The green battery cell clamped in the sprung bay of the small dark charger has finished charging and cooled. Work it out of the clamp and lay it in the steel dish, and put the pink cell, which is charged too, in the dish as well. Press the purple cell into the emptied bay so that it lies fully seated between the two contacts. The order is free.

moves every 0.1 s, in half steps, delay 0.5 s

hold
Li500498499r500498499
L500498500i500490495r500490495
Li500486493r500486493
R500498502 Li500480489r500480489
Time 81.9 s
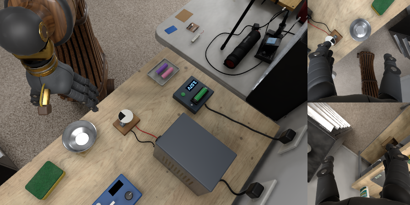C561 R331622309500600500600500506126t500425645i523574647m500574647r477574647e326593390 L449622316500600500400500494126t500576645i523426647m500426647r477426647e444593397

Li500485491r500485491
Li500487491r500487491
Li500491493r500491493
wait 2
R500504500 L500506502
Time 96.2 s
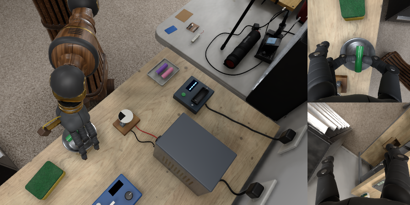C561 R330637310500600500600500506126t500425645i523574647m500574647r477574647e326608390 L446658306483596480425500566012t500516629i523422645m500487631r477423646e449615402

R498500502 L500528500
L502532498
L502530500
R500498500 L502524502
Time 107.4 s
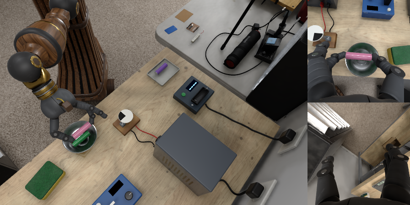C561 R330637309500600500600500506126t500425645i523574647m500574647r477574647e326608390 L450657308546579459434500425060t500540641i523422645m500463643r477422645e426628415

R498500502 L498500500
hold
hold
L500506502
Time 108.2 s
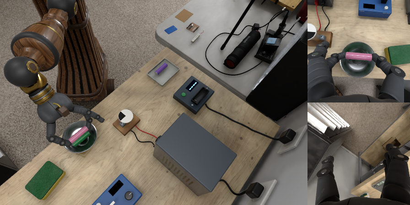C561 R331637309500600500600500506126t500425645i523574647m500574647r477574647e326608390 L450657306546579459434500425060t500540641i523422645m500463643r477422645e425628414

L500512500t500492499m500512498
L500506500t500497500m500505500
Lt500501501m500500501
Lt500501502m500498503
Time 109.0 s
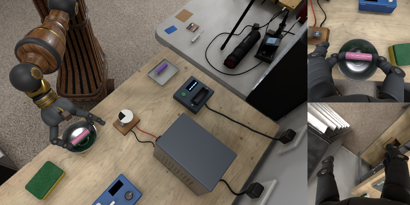C561 R331637309500600500600500506126t500425645i523574647m500574647r477574647e326608390 L450664306546579459434500425061t500541641i523422645m500462643r477422645e426628415

R500498502 L502500500t500505500
Lt500506500i500482488m500507499r500482488
Lt500495500i500499500m500521496r500499499
L498500498t500484498i500506505m500533490r500506505
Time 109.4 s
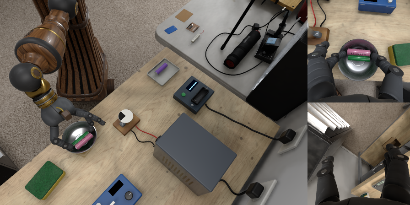C561 R331637309500600500600500506126t500425645i523574647m500574647r477574647e326608390 L449663306546579459433500425064t500541645i523422645m500460647r477422645e426628415

Lt500482497m500526492
L498498500t500505500i500498498m500476504r500497497
Li500493494r500493494
hold
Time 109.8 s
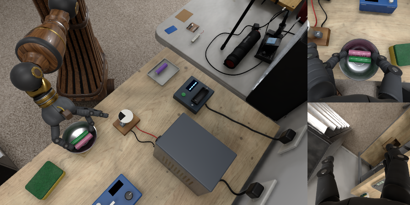C561 R331637310500600500600500506126t500425645i523574647m500574647r477574647e326608390 L450663307546579459434500425063t500545646i523400631m500465646r477399631e426628415

L502500502500498500500t500507500
L502500502m500494500
Lt500505499m500493499
L502496502t500500495m500499493
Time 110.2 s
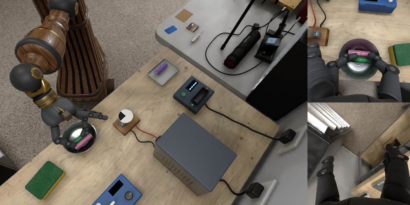C561 R331637309500600500600500506126t500425645i523574647m500574647r477574647e326608390 L449664306546579459433500425041t500536645i523403634m500477645r477403634e426628415

L504478504t500495490m500507484
L508460508500504500500t500490485m500509486
L517456521504512500500t500490488m500510491
L531464537506522500500t500492492m500510497
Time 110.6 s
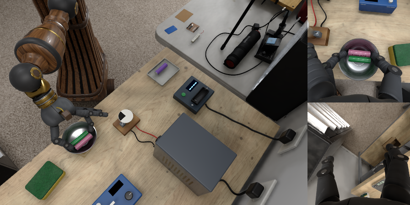C561 R331637309500600500600500506126t500425645i523574647m500574647r477574647e326608390 L450664306546579459434500425063t500542645i523398630m500461647r477398629e426628415

L546470552508530500500m500509499
L558474562510532500500t500497499m500506499
L561482568510532500500t500496501m500505500
L559488566510532500500t500493501m500503500
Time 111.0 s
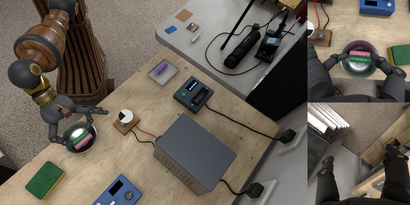C561 R331637309500600500600500506126t500425645i523574647m500574647r477574647e326608390 L450659307546579459433500426052t500538637i523398629m500468634r477398629e426629416

L552492556512532500500t500494500i500501500m500505498
L546494548512532500500t500490496i500505504m500512493r500503503
L544498548512534502500t500497500i500499499m500501500r500500499
L546498550510536502500t500498499i500500501m500504499r500501501
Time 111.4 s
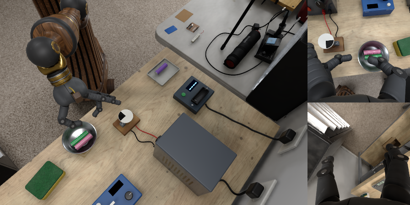C561 R331637309500600500600500506126t500425645i523574647m500574647r477574647e326608390 L461652319535582455418504443034t500529628i523398629m500478631r477398629e438638427

L552498556510534500500t500501502i500497498m500494504r500498498
L554498558512534500500
L554498558512536502500
L554498558512536502500r500498498
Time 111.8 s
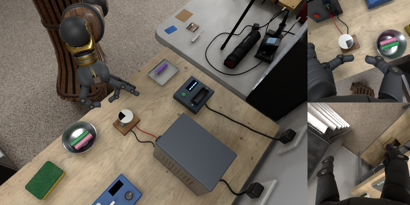C561 R331637309500600500600500506126t500425645i523574647m500574647r477574647e326608390 L472650332524585454406508466017t500521627i523400631m500486627r477399630e458641435

L552500556512534500500m500499500
L548500554510534502500
L544502550510536502500
R500498502 L540504546510536502500
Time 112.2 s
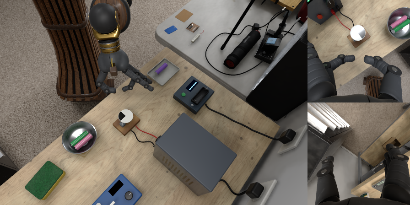C561 R331637309500600500600500506126t500425645i523574647m500574647r477574647e326608390 L483650344511589456401509493021t500521629i523397629m500482631r477399631e483636447

L542506546510532502500
L548512552510532500500
L558520560510532500500
L561524566510530500500
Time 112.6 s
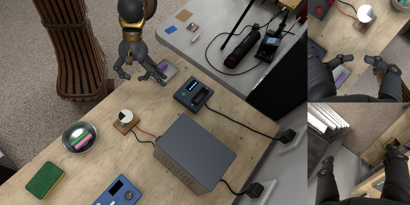C561 R331637309500600500600500506126t500425645i523574647m500574647r477574647e326608390 L493651356500593462402508521023t500521629i523397629m500481631r477399631e505622460

L556526562510528502500
L544526550508526502500
R496500502 L531522535506520500500
L521516525504514500500
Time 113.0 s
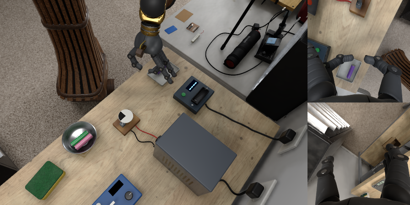C561 R331637309500600500600500506126t500425645i523574647m500574647r477574647e326608390 L503653367491595471411505545023t500521629i523397629m500481631r477399631e519604471

L512508512504508500500
L504502506
hold
hold
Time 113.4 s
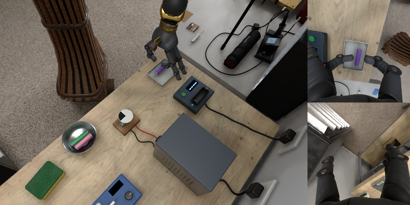C561 R331637310500600500600500506126t500425645i523574647m500574647r477574647e326608390 L514659380485597479422501563023t500521629i523397629m500481631r477399631e526586476

R500500500
hold
L500502500
L500514500
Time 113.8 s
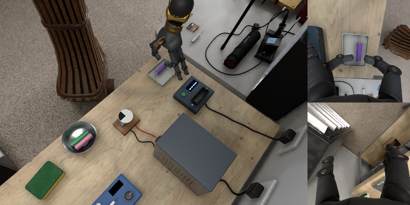C561 R331637309500600500600500506126t500425645i523574647m500574647r477574647e326608390 L516660382484597482425500567023t500521629i523397629m500481631r477399631e527584476

L500526502
L500534502
L500536500
L498532500
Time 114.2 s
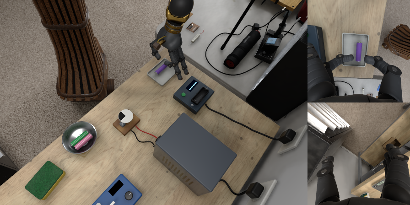C561 R331637309500600500600500506126t500425645i523574647m500574647r477574647e326608390 L516661382484597482425500567023t500521629i523397629m500481631r477399631e527585476

L500524500
L500518502
L500512502
L500506500
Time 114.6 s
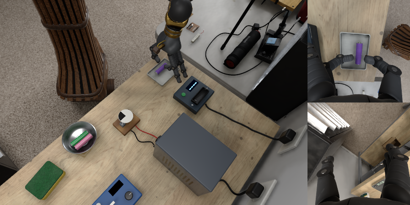C561 R331637309500600500600500506126t500425645i523574647m500574647r477574647e326608390 L516668382484597482425500567023t500521629i523397629m500481631r477399631e523595477

hold
hold
Lt500494500m500505500r500498498
hold
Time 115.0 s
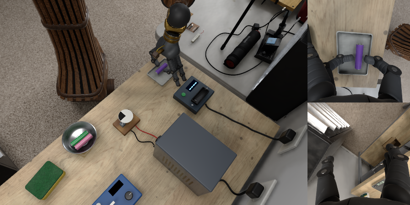C561 R331637309500600500600500506126t500425645i523574647m500574647r477574647e326608390 L516672382484597482425500567023t500521629i523397629m500481631r477399631e521601477

Lm500505500
Lt500496500m500505500r500498498
Lm500505500
Lt500502500m500501500
Lt500498497i500501501m500506496r500499499
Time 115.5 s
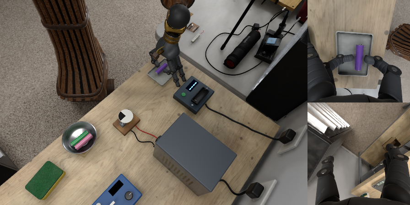C561 R331637309500600500600500506126t500425645i523574647m500574647r477574647e326608390 L516672382484597482425500567019t500519629i523397629m500483631r477399631e520601477

Lt500494495i500504504m500511492r500502501
Lt500495497i500506505m500509495r500504503
Lt500493497i500507505m500510495r500503503
Lt500493496i500506505r500501501
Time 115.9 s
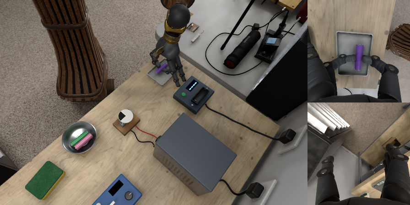C561 R331637309500600500600500506126t500425645i523574647m500574647r477574647e326608390 L516672382484597482425500567012t500516630i523397629m500487632r477400631e521601477

Lt500492496i500506505m500512494r500501500
Li500507505m500513493r500502501
Lt500491495i500503502m500514493r500503502
Li500501501m500514492r500506504
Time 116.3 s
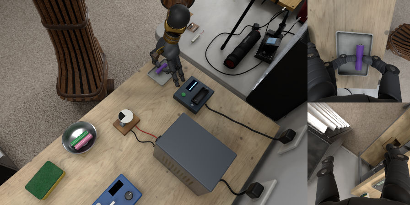C561 R331637309500600500600500506126t500425645i523574647m500574647r477574647e326608390 L516672382484597482425500567012t500517629i523402633m500488630r477406636e520601477

L500492502t500490494i500503502m500515491r500507504
L500480502
L500466500i500502501r500505503
L498456500i500502501r500506503
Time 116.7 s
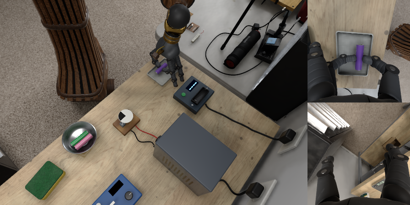C561 R331637309500600500600500506126t500425645i523574647m500574647r477574647e326608390 L516672382484597482425500567012t500517629i523410639m500488631r477408637e520601477

L504448494496500500500
L517444483492500498500i500503502
L533452467488502496500i500503502r500503501
L548470454484502493500
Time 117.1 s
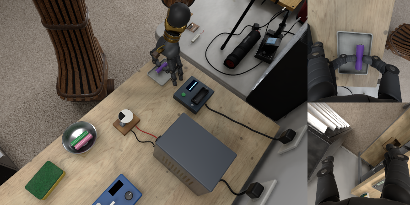C561 R331637309500600500600500506126t500425645i523574647m500574647r477574647e326608390 L516670382484597482425500566011t500517629i523412641m500488631r477415642e523596477

L554484446480500493500
L556490442478500491500
L556494444484500495500i500499499
L554496450492500504500
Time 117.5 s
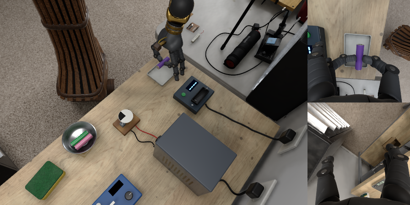C561 R331637309500600500600500506126t500425645i523574647m500574647r477574647e326608390 L518660380485597479425503566011t500517629i523414641m500488631r477420644e527584476

L550500452498500510500
L546504450501500514500i500502501
L542508450503500514500
L538508455503500514500
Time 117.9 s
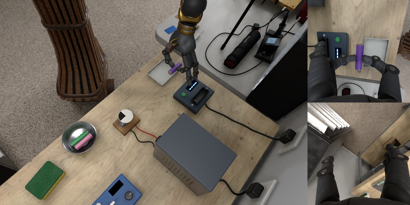C561 R331638309500600500600500506126t500425645i523574647m500574647r477574647e326608390 L531655367490593465427517566011t500517629i523416643m500488631r477422645e523595471

L538506461504500512500
L533502469504500510500i500502501
L525502477502500508500
L516502489502500504500
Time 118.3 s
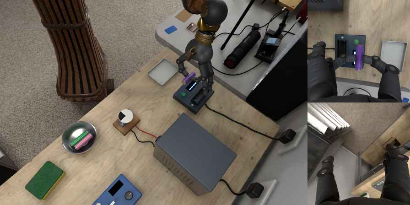C561 R331637310500600500600500506126t500425645i523574647m500574647r477574647e326608390 L542655357481591464425510566011t500517629i523416643m500488631r477422645e515606452

L506500496
hold
hold
hold
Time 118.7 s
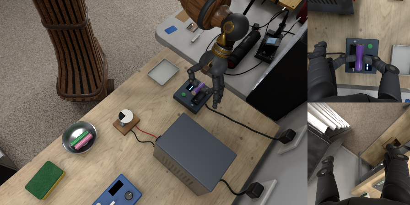C561 R331637309500600500600500506126t500425645i523574647m500574647r477574647e326608390 L549656348472590466425501566011t500517629i523418644m500488631r477422645e509600431

hold
L502502500
L504510502502498498500t500486491i500501500m500521486
L504518502502496498500t500485490m500522485
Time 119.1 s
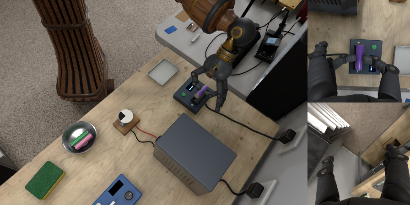C561 R331637309500600500600500506126t500425645i523574647m500574647r477574647e326608390 L550657347471590467425500566011t500517629i523419644m500488631r477422645e508598429

L504520502502498498500i500501500
L502514502t500484490i500502501
L502510502
L502508502
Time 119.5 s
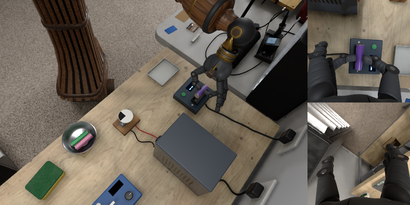C561 R331637309500600500600500506126t500425645i523574647m500574647r477574647e326608390 L551657347471590467425500566011t500517629i523419644m500488631r477422645e508598428

L504504504500498498500
L504502506504498496500
L502502504510500490500
L500504500517500487500
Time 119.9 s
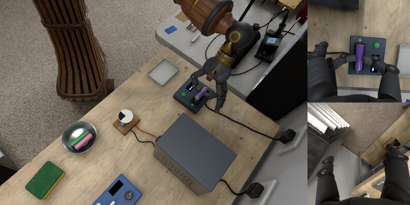C561 R331637309500600500600500506126t500425645i523574647m500574647r477574647e326608390 L551661348472591468424500565011t500516630i523421645m500488631r477422645e508598427

R500498500 L498506500517500485500
L496506498515500487500
R502498500 L498510500510500492500
L500510500506500496500
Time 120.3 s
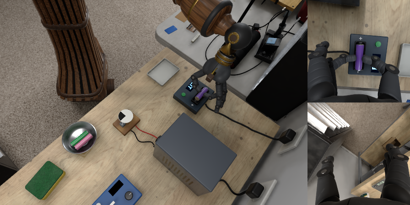C561 R331637309500600500600500506126t500425645i523574647m500574647r477574647e326608390 L552663348475592470424500565011t500516630i523422645m500487631r477422645e507599426

L500512500
R502500500 L500514500
L500518500
hold
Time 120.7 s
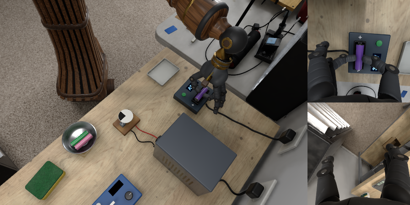C561 R331637309500600500600500506126t500425645i523574647m500574647r477574647e326608390 L552664348484597481424500565011t500516630i523422645m500487631r477422645e504598423

R502500498 L500518500
hold
hold
hold
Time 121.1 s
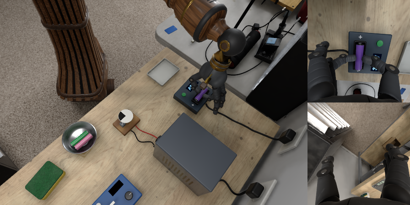C561 R330637310500600500600500506126t500425645i523574647m500574647r477574647e326608390 L552664348486597482424501565011t500516629i523422645m500487631r477422645e504597421

L500512500
L500508500t500488493m500518490
L500506500t500496498m500507497
Lt500501500m500499500
Lt500502500m500498500
Lt500504500m500496500
